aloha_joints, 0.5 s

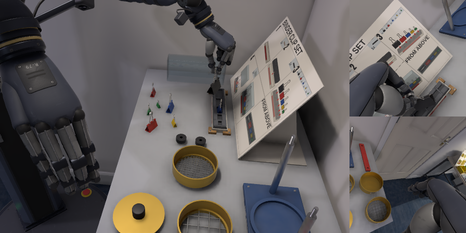R joints 77 13 -85 105 -139 95 -92, 507 43 1128, 0 0 -100, 100 0 0, 96, tips 15 -12 123, 21 106 124, 4 106 125, -13 107 122, -28 104 102. L joints -40 31 44 116 40 -59 13, 297 553 979, 2 0 -100, -88 -48 -2, 0, tips 15 -36 125, 17 -52 126, 6 -44 68, -10 -41 61, -22 -40 55. Torso joints 870. Base. Camera 824 -30 1436, -60 49 -64, 61 79 3
[-0.704, 0.540, 0.762, 2.029, 0.698, -1.027, 0.224, 0.00, 0.015, -0.036, 0.125, 0.017, -0.052, 0.126, 0.006, -0.044, 0.068, -0.010, -0.041, 0.061, -0.022, -0.040, 0.055, 1.344, 0.233, -1.483, 1.839, -2.422, 1.653, -1.612, 1.00, 0.015, -0.012, 0.123, 0.021, 0.106, 0.124, 0.004, 0.106, 0.125, -0.013, 0.107, 0.122, -0.028, 0.104, 0.102, 0.870, 0.000, 0.000, 0.000]

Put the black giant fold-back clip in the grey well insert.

[-0.627, 0.438, 0.846, 1.802, 0.516, -0.959, 0.352, 0.00, 0.016, -0.043, 0.123, 0.017, -0.050, 0.125, 0.006, -0.044, 0.068, -0.010, -0.041, 0.061, -0.021, -0.040, 0.055, 1.344, 0.234, -1.483, 1.839, -2.422, 1.652, -1.612, 1.00, 0.015, -0.012, 0.123, 0.021, 0.106, 0.124, 0.004, 0.106, 0.125, -0.013, 0.107, 0.122, -0.028, 0.104, 0.102, 0.870, 0.000, 0.000, 0.000]
